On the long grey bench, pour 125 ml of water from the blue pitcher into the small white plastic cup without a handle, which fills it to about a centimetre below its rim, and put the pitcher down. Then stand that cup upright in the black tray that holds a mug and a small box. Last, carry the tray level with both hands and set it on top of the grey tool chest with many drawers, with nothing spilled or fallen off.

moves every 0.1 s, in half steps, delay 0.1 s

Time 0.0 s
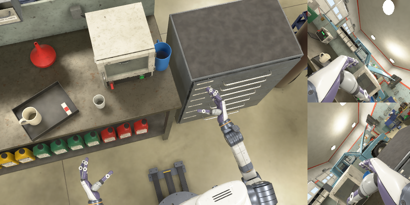C570 R572863382409493540541489591096t515488623i521606624m504606625r487607622l472604602e641928293 L453854302545491589589515456096t515512623i521394624m504394625r487393622l472396602e497927220

hold
B504500505
B515500519
B530500536
B543499552
B550497562
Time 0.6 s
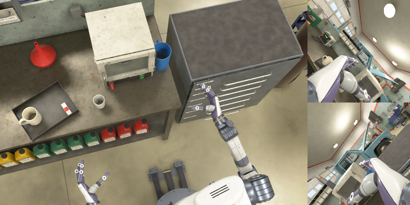C570 R560862388406492533534489593096t515488623i521606624m504606625r487607622l472604602e637928302 L447853300539491592591516463096t515512623i521394624m504394625r487393622l472396602e497927222

B552495565
B549493562
B540492552
B528493538
B515496521
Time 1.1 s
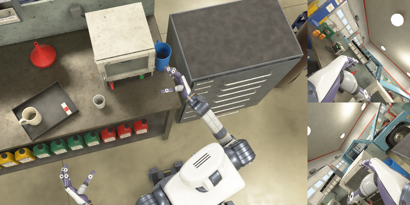C570 R523863409401493512513489599096t515488623i521606624m504606625r487607622l472604602e617928340 L432854298518492598597515483096t515512623i521394624m504394625r487393622l472396602e497927231

hold
hold
hold
hold
hold
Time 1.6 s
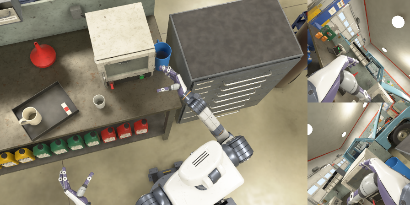C570 R520863409401493510511489599096t515488623i521606624m504606625r487607622l472604602e613928345 L431854296516491598598515485096t515512623i521394624m504394625r487393622l472396602e498927232

hold
hold
hold
hold
Rt500496499i500505498m500502499r500501500
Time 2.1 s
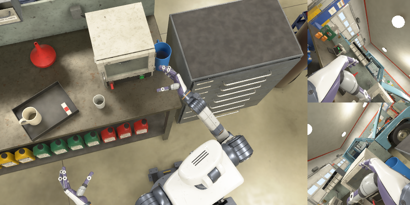C570 R520863409401493510511489599096t515488623i521606624m504606625r487607622l472604602e613928346 L431854296516491598598515485096t515512623i521394624m504394625r487393622l472396602e498927232

Rt498488494i500513493m500509495r500506497l500502498
Rt501481489i500518489m500513492r500514492l499509494
Rt501482487i500517488m500520486r500516489l499513490
Rt502487489i500514487r500516487l497519483
Rt499494493i500504494m500510491l498513487
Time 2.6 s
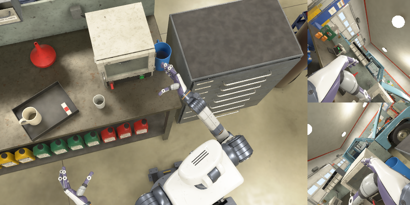C570 R520863409401493510511489599096t516468611i521624614m504624614r487622612l471614595e613928346 L431854297516491598598515485096t515512623i521394624m504394625r487393622l472396602e498927232

Rt498498497i500504495m500504496r500507494
Rt499499499l500503496
R500502502 L498502504
R505508508498504498500 L495510516496504502500
R509516515498506498500t501501500i500499500m500499500r500499501l500501499 L491520535490508503500t500498500i500501500r500501500l500501500
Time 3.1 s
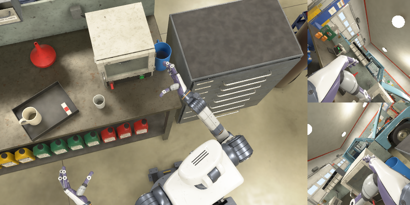C570 R520863410401493510511489599096t515464607i521630607m504631608r487631604l470624585e613928346 L431854297516492598598515485096t515512623i521394624m504394625r487393622l472396602e498927232

R512524523498510496500m500499501 L484530555486512505500t500494502i500503501m500502500
R512532529496512496500r500498501l500500499 L479538572482516505500t500498501i500502501r500502500l500501501
R517540537494516496500t500503502i500499501l500500501 L475546588479518508500t500501500i500501500l500502501
R521546543494518494500t499500500i500501500r500499501l500499501 L473552596477520510500t500501500m500502500r500502500l501503502
R524550546493520492500t500503503i500499502m500499501e497504482 L473554600475522510500l500501500
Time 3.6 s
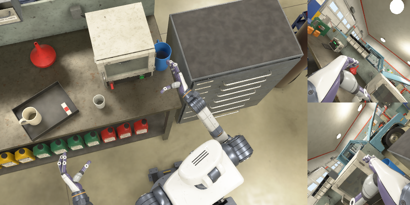C570 R524871417402496521521493597096t515466607i521628608m504630609r487629606l470624585e612929341 L427864314529506595594517470096t515510624i521399626m504396625r488395622l472398603e488926233

R524552550493522492500t500500501i500500501r500499502l501499502e506502494 L474554602475522510500t500498500m500501500r500502500
R526552552494522494500t500504503i500497502m500498501e499502492 L472554602475520510500t500499500i500497499m500501500r500501500
R526554552494522494500t500501501i500498502m500497502r500498502e498502494 L472556604475520508500t500498501i500496499r500502500l500499499
R524554550492522495500t500502502i500497502m500499501l500499501e502498500 L472556602475520508500t500499500i500498499m500502500r500501500
R524554550491522493500t500500501m500498502r500498501l500499501e502498504 L472554602475520510500i500499499m500502500r500502500l499498499e426468558
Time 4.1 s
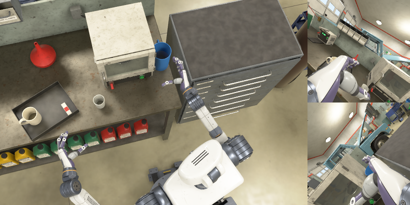C570 R530884430408503538538496592096t515468610i521626610m504627611r487627608l470623586e612930338 L421878339545529584585516449094t515508624i521399626m504398625r488398622l473402606e469921239

R524554550491520493500t500502502i500497502m500499501e500498506 L474554602475520510500t500494501e431466567
R524558550493520492500t500500501i500499501m500498502l500499501e492502503 L474554606475522510500t500499500i500501500m500502500r500502500l499498499e433464575
R522560547494518494500t500501501i500499501m500499501r500499501e490502499 L474556604475520510500r500501500e440462581
R517564541494518494500t500505503i500497502m500498501e494502498 L476556604475520510500t499500500r500501500
R515568533496514496500t500500499i500499501m500499501e498500498 L480558604477520510500t499500500i500501500m500501500r500501500
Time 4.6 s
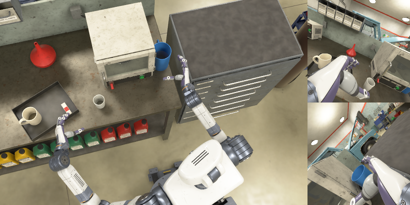C570 R536899443416511553553499585096t515470612i521624612m504625613r488626609l470621588e612930339 L415893364556549566572509431090t515505624i521400626m504400625r488400622l473403606e452912256

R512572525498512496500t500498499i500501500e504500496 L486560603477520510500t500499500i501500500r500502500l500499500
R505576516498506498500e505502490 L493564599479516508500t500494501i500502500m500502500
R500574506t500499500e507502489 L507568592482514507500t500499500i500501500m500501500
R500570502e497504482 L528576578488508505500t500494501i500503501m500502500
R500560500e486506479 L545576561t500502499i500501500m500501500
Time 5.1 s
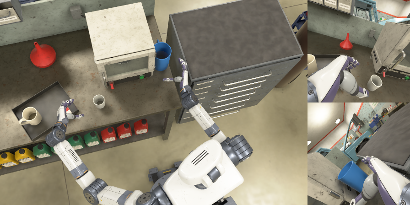C570 R538917448420514558558500581096t515469612i521624613m504624614r488625610l470621588e612930338 L413910388562563547560500420085t515502625i521402626m504402625r488402621l473402606e446902280

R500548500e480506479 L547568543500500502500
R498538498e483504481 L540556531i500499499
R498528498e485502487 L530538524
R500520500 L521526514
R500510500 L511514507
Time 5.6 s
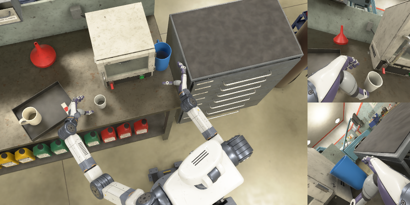C570 R538927448419514558558500581096t515470612i521624613m504624614r488625610l470621588e608931333 L423924396562564546559500420085t515503624i521403625m504403625r488402621l473402606e452906287

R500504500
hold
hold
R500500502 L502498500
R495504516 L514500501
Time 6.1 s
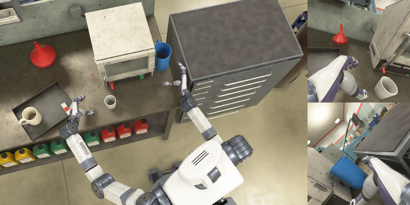C570 R538929448420514558558500581096t515470612i521624613m504624614r488625610l470621588e608931332 L424926397561564546560500420086t515503624i521403625m504403625r488402621l473402606e453907287

R488506533t500499499i500500499m500501499 L530504502
R482510550500502500500 L548506504
R478512558t499500500m500499500l501500501 L561508505
R478514558t500501500m500499500e461490545 L569510507
R482512552i500501500m501500500r500499501l501499502e469488542 L569514507
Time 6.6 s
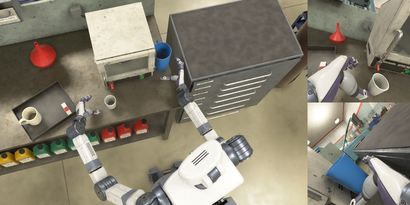C570 R534931458420514558559500581096t515469612i521624612m504624613r488625610l471621588e601930339 L434927398561564546560500420086t515503624i521403625m504403625r488402621l473402606e457911285

R485512547t500504502i500499501m500499500 L563522513498500498500
R485510543t500502502i500497503m500498503r500497502l500499501 L554528520
R483510539t500502502i500497502m500499501 L540532523
R484508533t500509505i500494503m500497501r500496503l501497503 L530530522t500498500i500501500r500502500l500502501
R484506527t500502502i500496503m500496503 L525526518t500493501i500504501m500502500
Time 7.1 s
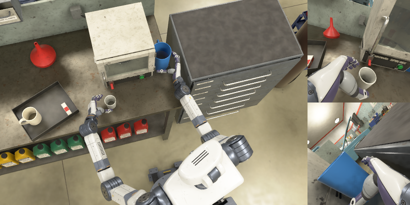C570 R530934469420514558559500581096t515472614i521621614m504623615r488622612l471619591e592927348 L448933402562564545560499420086t515503624i521403625m504403625r488402621l473402606e463916285

R484504521t500501501i500497503r500495504l500496504 L521522514t500497500i500504500m500504500r500504500
R483502519t500499500i500497503m500497504l500497503 L517518511t500493501i500504501m500502500l500502501
R483504515t500501501m500497503 L513514509t500501500i500501500m500502500
R489502511t500503501m500499500 L509510507
Rt500505502i500496502m500497501
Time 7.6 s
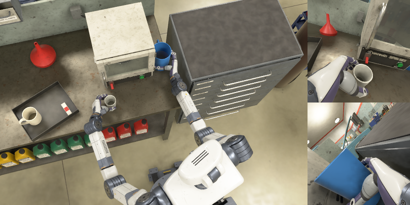C570 R526935474420514558559500581096t515476617i521616618m504617619r488617616l472614595e583924351 L452938405562564545560499420076t515498625i521407626m504406625r488406621l472405607e467917287

Rt500499500i501500500m500499500
Rt500502501i500495503m500495503r500494503l500495504 Lt500496500i500504500m500506500r500506500l500505502
Rt500498499i500495503m500495503 Lt500490500i500510500m500512500r500512500l500511502
Ri500494503r500495503l500495503 Lt500490500i500510500m500512500r500512500l500511501
Ri500494503m500496503r500496503l500492505 Lt500490500i500510500m500512500r500511500l500510500
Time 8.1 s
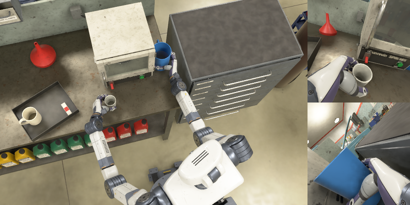C570 R526935475420514558559500581096t515478618i521610622m504612622r488612619l472609599e581924352 L453938406562564545560499420064t515493625i521414626m504415625r488415621l473414610e467917288

Rm500496502r500496503l500494504 Lt500491500i500504500m500505500r500505500l500504500
Ri500496502m500495503r500494502 Lt500502500i500505500m500499500r500504500l500503500
Ri500497501m500495501r500493501 Lt501495499i500503499m500502499r500503500l500503500
Ri500497501m500495501l500498501 Lt501481497i500510498m500507498
Ri500501500m500495500r500496500l500497502 Lt503466493i499516497m500510498
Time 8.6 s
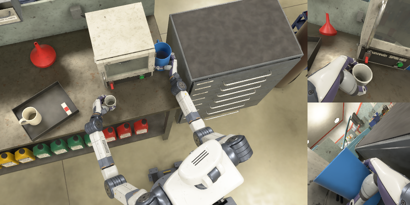C570 R526935475420514558559500581096t515477617i521604625m504605625r488603622l472603603e581924352 L453938406562564545560499420054t515489624i521420625m504420625r488424622l472422609e467917288

Ri500503499m500495500r500496500 Lt502465492i499518497m500510498
Rm500495500r500496500l500499500 Lt503464491i499521496m500513497r500504500l500503500
Rm500495500r500496500l500496502 Lt502466491r500505499
Rm500495500r500496500l500495502 Lt502468493i500520497m501513498
Rm500495500r500496500l500495502 Lt501470493i500519497
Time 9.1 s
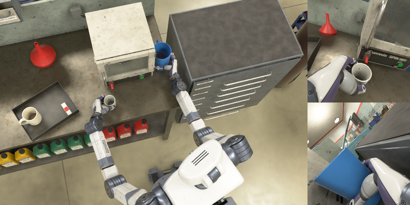C570 R526935475420514558559500581096t515477617i521606624m504597625r488597622l472596606e581924352 L453938406562564545560499420051t515486624i521420625m504421625r488426621l472426609e467917288

Ri500499500m499500500r500499500l500499500 Lt501472494i499517497m501512498
Rt500508503i500495502m500498500l500503499 Lt500475495i499515498m500510498r500502500
Rt500521506i500489503m500494500r500498500 Lt500478496i499513498r500501500
Rt501533507i499482504m500490500r500496500 Lt500480497m500509499
Rt501530505i499481503m500489499r500495500 Lt500481497
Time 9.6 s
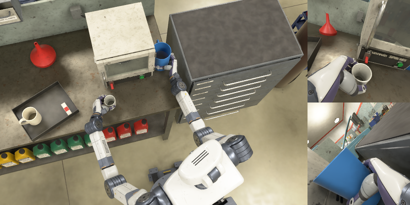C570 R526935475420514558559500581096t515485620i521603625m504596625r488596622l472597606e581924352 L453938406562564545560499420051t515487624i521421625m504421625r487426621l472426609e467917288

Rt501527504i499480504m500487500r500494500 L500500500i500512498
Rr500493501 Lt500479497i500513499m500509498
Rt499526504 Lt500477496i499513498
Ri500479504 Lt500476496i499514498
hold
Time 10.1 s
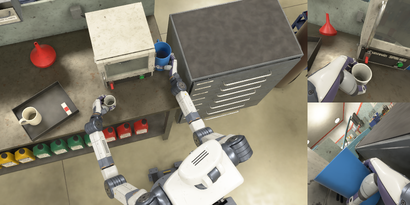C570 R526935475420514558559499581096t516485621i520603625m504596626r488596622l472597606e581924351 L453938406562564545560499420051t515487624i521421625m504421626r487426621l472426609e467917288

R502492498 L500492498
R505480492t498526503r500494500 L502478496
R511462483 L503458492
R512448473 L505444488
R514440469e569508505 L503436484
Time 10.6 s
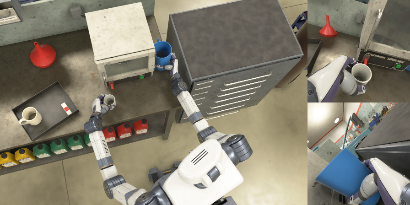C570 R527931473420514559559500580096t515488622i520605625m503598626r487598621l472597606e587925352 L453933405562564545560499420051t514487624i521421625m504421626r487426621l472426609e466917287

R514438467e563504505 L503434484
R513440465t498522502m501483499r501491501e556502502 L509434487
R515444459502500498500 L525440492
R518450450505500492500 L546448497502502500500
R522454440509500487500t498521502i500476505 L568460501
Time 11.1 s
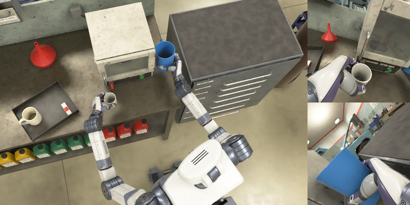C570 R531917464421515559560499580096t514488623i520605624m503599625r487599621l472597606e602926351 L456917402562564545560499420051t514487624i521421625m504421626r487426621l472426609e464916286

R525462432511500483500e550510466 L587472506
R527470428513500481500e551510460 L601484510500502500500
R526476424514500479500t497520502i500475505e549508456 L609488514500504500500e523508512
R526478424516500479500e544506451 L609492516e505498510
R521476426516500477500e541504455 L599492513e499494510
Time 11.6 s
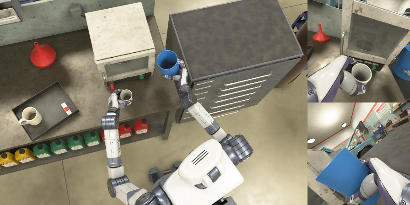C570 R537910446424522561558482579096t514488622i520605624m503599625r487599621l472597606e614929342 L480912405562564545558500419051t514487624i521421625m504421626r487426621l472426609e470919288

R515478433516500477500e535502461 L589494511500502500500e497494512
R508482445514500479500t498519502i500475505r502490502l500498501e526500470 L577494510e501494514
R503484460513500481500e517500481 L563496507500502500500t501477496i499513498m501510497e503494514
R496486468513500481500e509500489 L551496506502502500500e501494512
R490486475513500481500e506500496 L536498503e495494508
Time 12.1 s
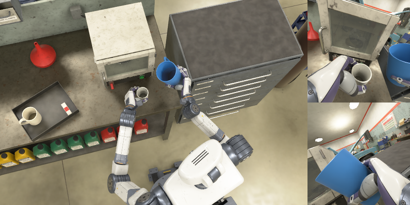C570 R540906432429528564553462576096t514488622i521605624m503599626r487599622l472596607e621929333 L500911407563564544557500418051t514487624i521421625m504421625r487426621l472426609e470917292

R486488479513500481500m502483499r501492501l499500500e502500502 L520500502e494494506
R483486483511500481500 L508500499t501475496i500514498r501502500
R483488487511500481500
R481488487513500481500
R481488487513500483500t499520502i499474504l499501500
